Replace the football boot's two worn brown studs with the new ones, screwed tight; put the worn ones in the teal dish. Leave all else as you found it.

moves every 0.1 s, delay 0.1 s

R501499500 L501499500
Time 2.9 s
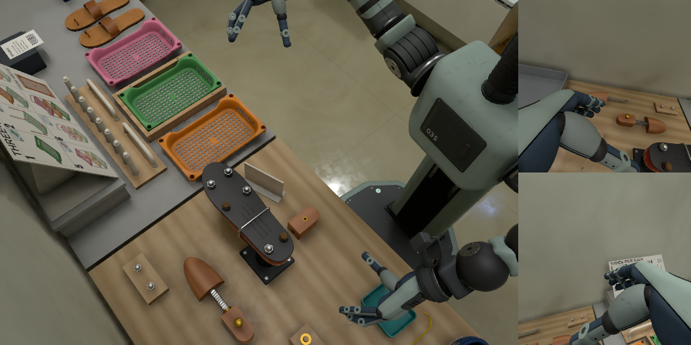C562 R501641394490559420401484500080t513490603i518589604m503590605r489590602e546656480 L542684294440562551539467586080t513510603i518411604m503411605r489410602e646650279

Rm500499500
Ri498500500m500484499r500491501
Ri496500500m500463488r500464495
Ri496500500m501453468r502446473
Ri497500500m502464463r502456456
Rm501484473r502480460
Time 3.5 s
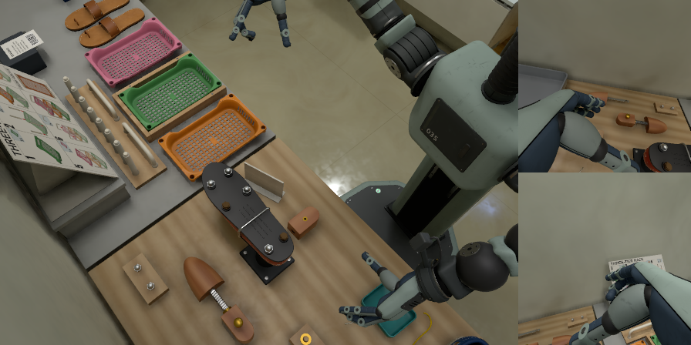C562 R501641394490559420401484500064t513490603i514589604m504545585r490543588e546656479 L542684293440562551539467586080t513510603i518411604m503411605r489410602e646650279

Rm501496488
Rm500499494
Rm500500496r500500498
Rm500500497 B500498504
B502494514
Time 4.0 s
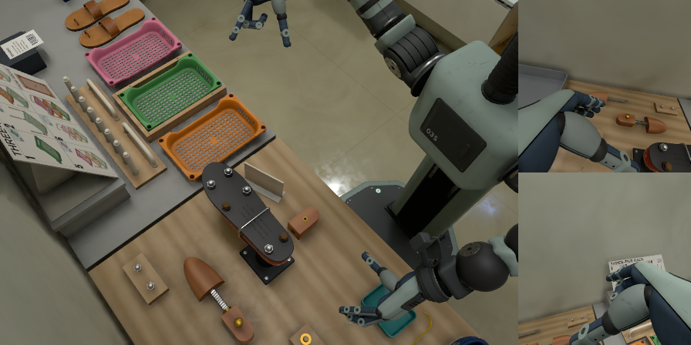C562 R501641394490559420401484500060t513489603i513589604m505537563r491534556e546656480 L542684293440562551539467586080t513510603i518411604m503411605r489410602e646650279

B504487528
L500500501 B505480542
R499501502 B507475555
B508471565
B510467572
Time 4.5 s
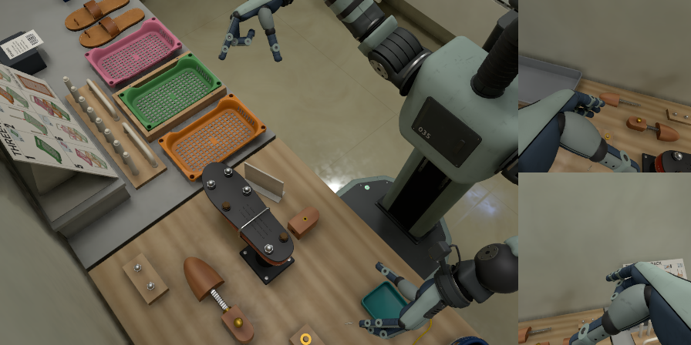C562 R495641379503559420402484484060t513489603i513589604m505537562r491534556e525656471 L551684287433562540525467591080t513510603i518411604m503411605r489410602e657650290

B510465576
B511465577
B511466576
B510468571
B508471564
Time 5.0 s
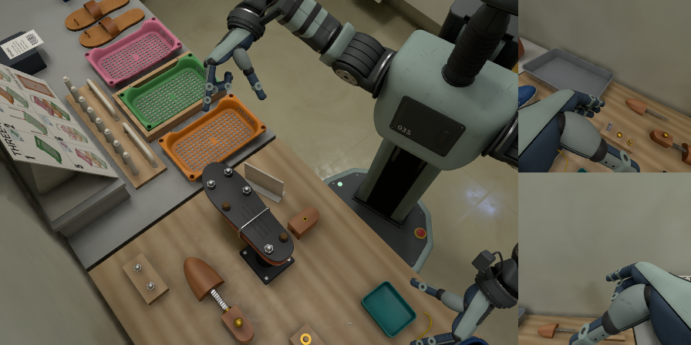C562 R489641354525559423410484459060t513489603i513589604m505537562r491534556e494656451 L568684280424562521499467595080t513510603i518411604m503411605r489410602e670650311

B507476554
B505481542
B503487528
B501494513
hold
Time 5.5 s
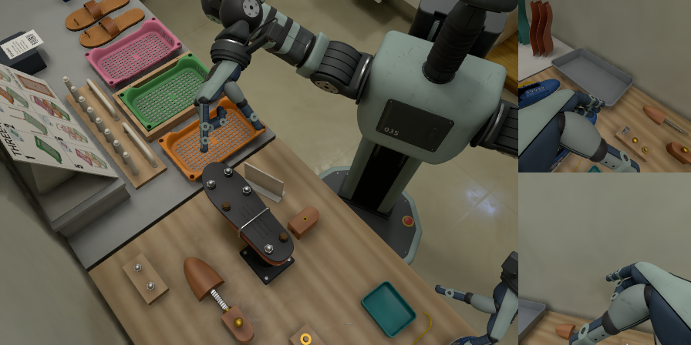C562 R489641341535559427417484447060t513489603i513589604m505537562r491534556e482656438 L578684279422562510486467594080t513510603i518411604m503411605r489410602e674650323

hold
hold
hold
hold
R503508500502501500500t500503501i500498501
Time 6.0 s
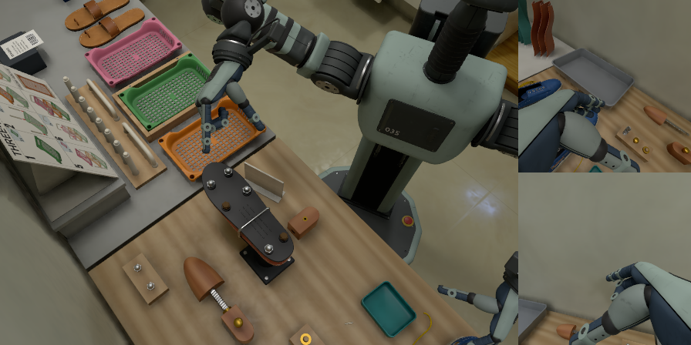C562 R490641341535559427417484447060t513489603i513589604m505537562r491534556e482656438 L578684278422562510487467594080t513510603i518411604m503411605r489410602e674650323

R508518498505502500500t500506501i500495501
R513528496509504500500t500509501i500491501
R517536494513505500500t500510501i500490501
R521545492519507500500t500511500i500491500e513475485
R523551491523510501500t500511500i500491500e524461482
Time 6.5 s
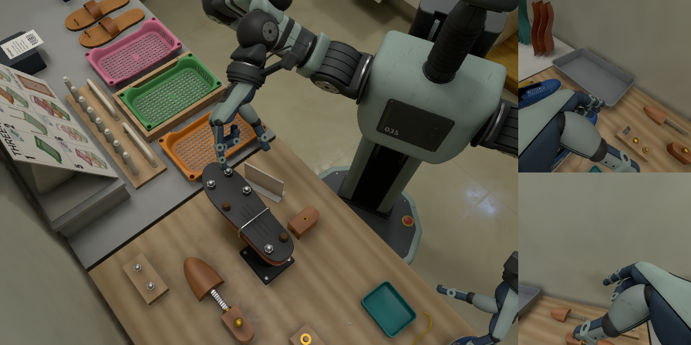C562 R496658339530572438413495451042t513501605i513576606m505537562r491534556e484651434 L578684279422562510486467594080t513510603i518411604m503411605r489410602e674650323

R524553490526513503500t500510500i500490500e537449475
R524554490527515504500t500510500i500490500e549446464
R524555489527516505500t499500500i500498500e560449452
R524556489526517506500t501513498i501489498m500500499r500500498e565461441
R523555489523516506500t500498500i500497500m501500500r500500499e564476434
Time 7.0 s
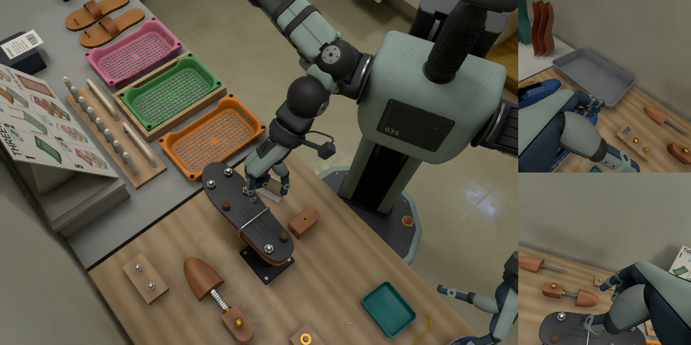C562 R507688334512596473403506477025t512513605i513565606m505537562r491534556e510626413 L578684278422562510486467594080t513510603i518411604m503411605r489410602e674650323

R522554490521514506500t500501500i499497500m500500501e560492433
R519548492516511506500t500502500i500498500m500500501e549503442
R515540495511508505500t500502500i499500500
R509530498507505503500t500502500i500501500
R505522500504502502500
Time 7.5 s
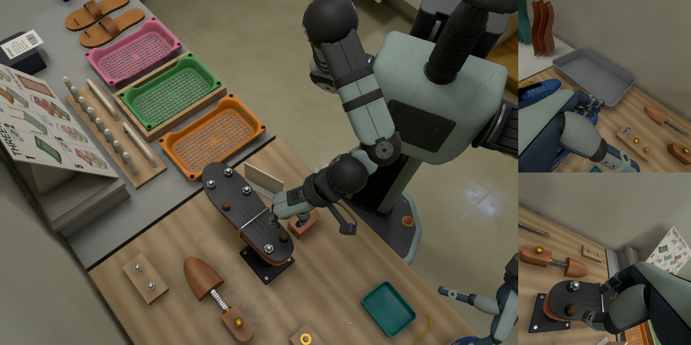C562 R516711331501600499400501497020t513516604i513561605m505537563r491534555e531627386 L579684278422562510487467593080t513510603i518411604m503411605r489410602e674650323

R502512500
R501504501500500500500
hold
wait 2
R499499501
R498502501
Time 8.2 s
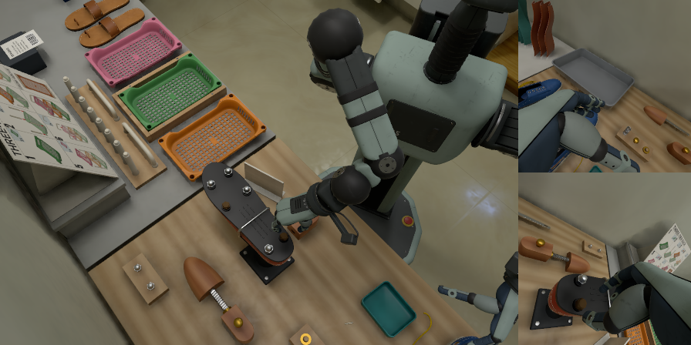C562 R516714331500600500400500498020t513516605i513562606m505537563r491534555e532629383 L579684278422562510487467594080t513510603i518411604m503411605r489410602e674650323

R497508502
R497515502
R497519501
R497519501
R498515502
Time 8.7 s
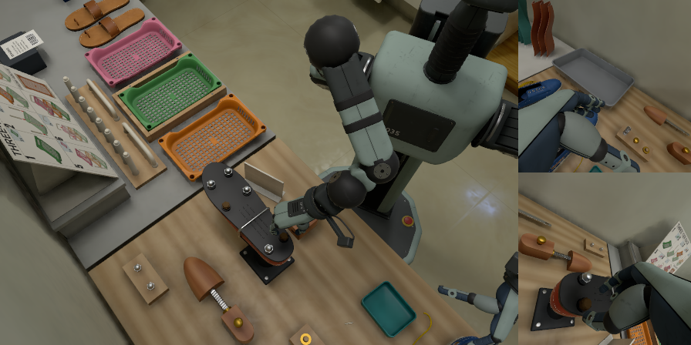C562 R515721331500600500400500498020t513516605i513562606m505537563r491534555e530632380 L578684278422562510487467594080t513510603i518411604m503411605r489410602e674650323

R499510502
hold
hold
hold
hold
hold
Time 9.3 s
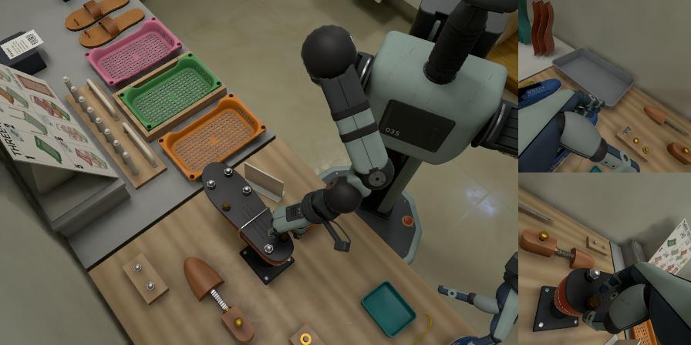C562 R515724331500600500400500498020t513516605i513562606m505537563r491534555e529633378 L578684278422562510487467594080t513510603i518411604m503411605r489410602e674650323

R499499502
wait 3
R500500502
R500503502
R499505501
R499506501
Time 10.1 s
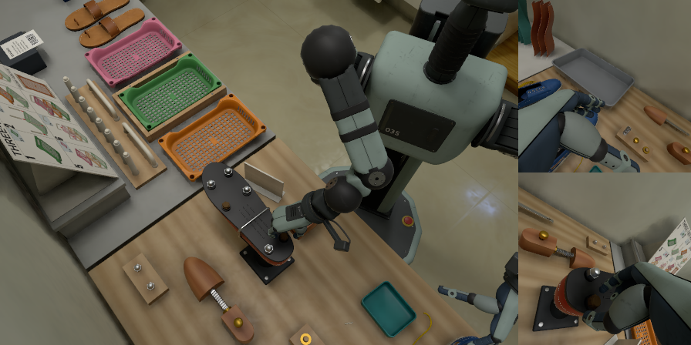C562 R515725331500600500400500498020t513516605i513562606m505537563r491534555e529633378 L579684278422562510487467594080t513510603i518411604m503411605r489410602e674650323

R500506501
R500506502
R500505502
R499504502
R500499501
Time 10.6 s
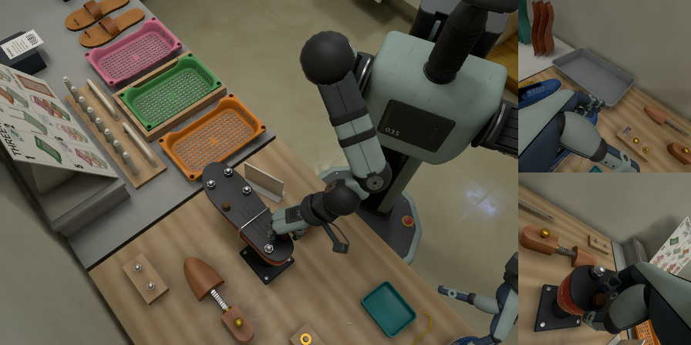C562 R515728331500600500400500498020t513516605i513562605m505537563r491534555e529634376 L579684278422562510487467594080t513510603i518411604m503411605r489410602e674650323

R500499501
hold
hold
hold
hold
R498499503500500504500t500502500i500498500
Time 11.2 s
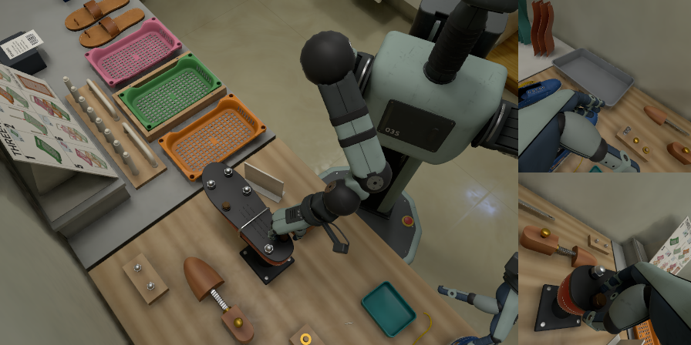C562 R515728331500600500400500498020t513516605i513562606m505537563r491534555e529634377 L578684278422562510487467594080t513510603i518411604m503411605r489410602e674650323

R496498505500500507500t500505500i500495500e516499497
R497498504500500506500i500495500
Rt500505500i500494500
Rt500504500i500494500
Rt500504500i500494500
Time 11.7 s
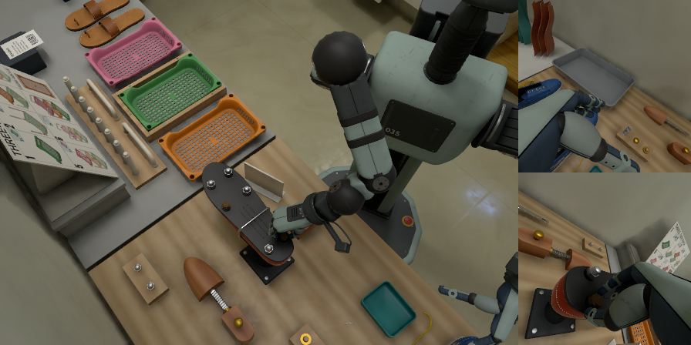C562 R514727332493600500400493498011t513522605i513555606m505537563r491534555e534634376 L579684278422562510487467594080t513510603i518411604m503411605r489410602e674650323

Rt499504500i500494500
Rt499499500i500494500
Rt500499500i501494500
Rt501509498i502491497m500500499
Ri501493497m500500498r500500499
Rt501512497i501492497m500500497r500501498
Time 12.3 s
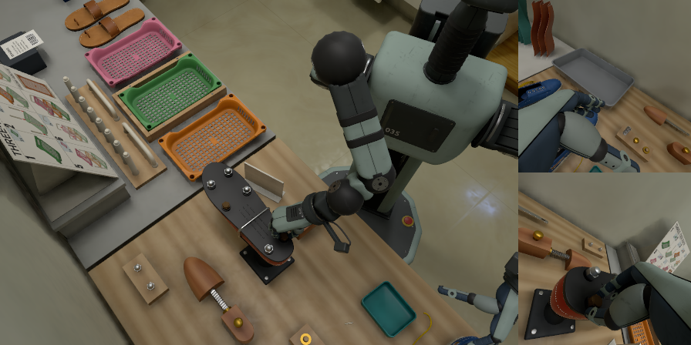C562 R514727332493600500400493498006t513524605i513550606m505537562r491534554e534634376 L578684278422562510487467594080t513510603i518411604m503411605r489410602e674650323

Rt501512497i501491497
Rt501512497i502489496m500500497r500500498
Rt501512497i502487496r500500498
Rt502513496i502486495m500500497r500500498
Rt502515496i502485495r500500498
hold
Rm500500498r500500498
Rt502516495i503484494m500500498r500501498
Rt502515495i503485494m500500498r500501498
Rm500500498r500501498
Rm500500498
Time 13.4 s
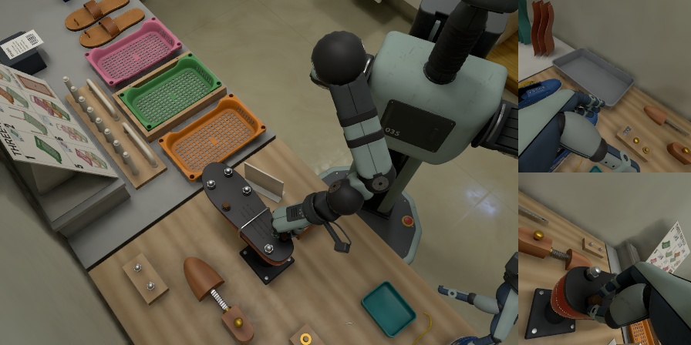C562 R514727332493600500400493498005t513525604i514549606m505537554r491535548e534634376 L578684278422562510487467594080t513510603i518411604m503411605r489410602e674650323

hold
hold
hold
R500499501
hold
hold
hold
Rt503515496m500501499r500501499
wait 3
R500499501
hold
hold
R500498501
hold
Rt504516495i502483494
Rt504519494i502481492
Rt504522492i503478490
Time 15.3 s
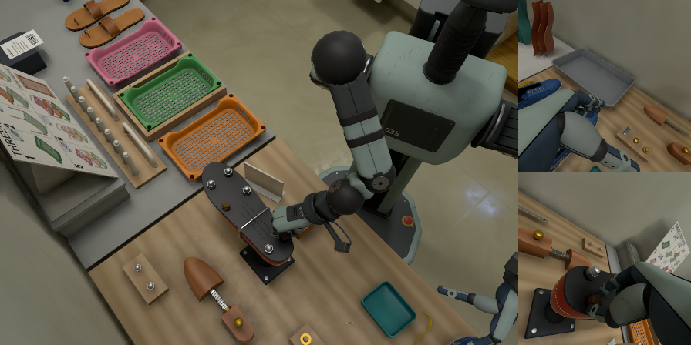C562 R514727332493600501400493498005t514526605i516550606m505538552r491536546e534634376 L578684278422562510487467594080t513510603i518411604m503411605r489410602e674650323

Rt504524490i502475487
R499499500499498500500t504528487i503471484
R499498501499490500500t505529486
R500498502500481500500
R499498502500473500500
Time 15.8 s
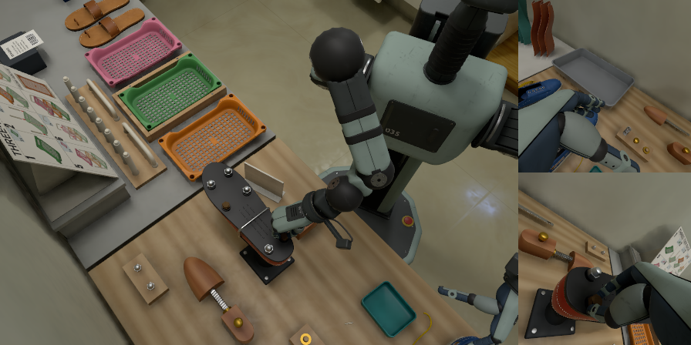C562 R514727332493600499401493484004t514526604i513549606m505538552r491536546e532632379 L579684278422562510487467594080t513510603i518411604m503411605r489410602e674650323

R499498501500469500500
R499498500500469501500
R499498500500472501500
R499498499500477500500t497528487
R500498499500481500500
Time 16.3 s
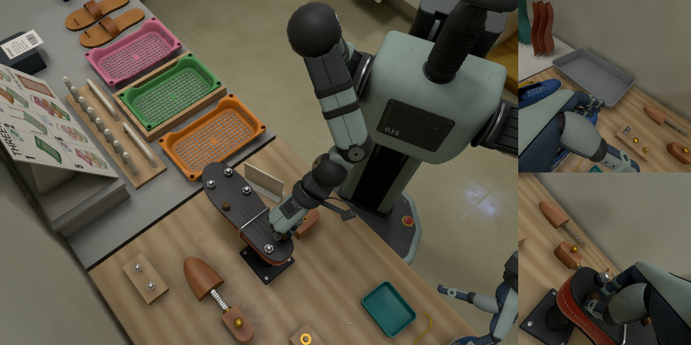C562 R514727332494600496421493439003t522527604i513548606m505538552r491536546e521629389 L578684279422562510487467594080t513510603i518411604m503411605r489410602e674650323

R500498499500484500500
R500498499499487500500t492527488i506472484
R501498499499490500500
R501498499500492500500t489527488
R501498499500495500500
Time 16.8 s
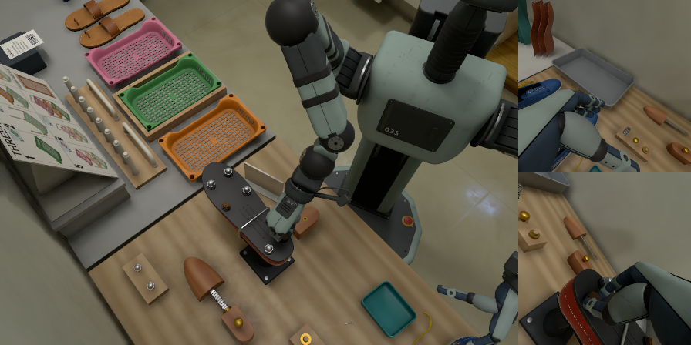C562 R513727332495600495436493424003t523527604i513548605m505538552r491536546e514629394 L578684278422562510487467594080t513510603i518411604m503411605r489410602e674650323

hold
Rt488528488i506472484
hold
R501498499500499499500t487528487i506471483
R501498499500496499500
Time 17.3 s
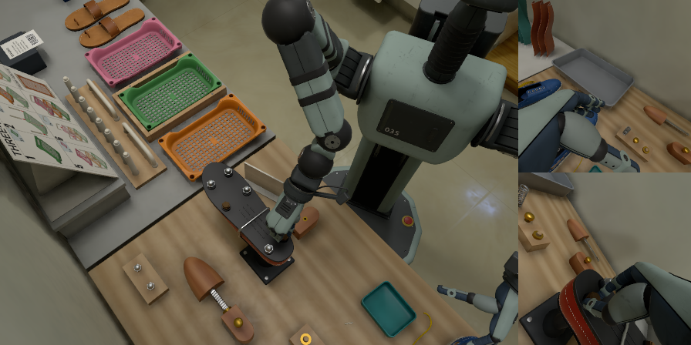C562 R513727332495600495437493422003t523527604i513548605m505538552r491536546e513630395 L578684278422562510487467594080t513510603i518411604m503411605r489410602e674650323

R501498500499493500500t486528487e486505506
R501498500499494500500
hold
hold
hold
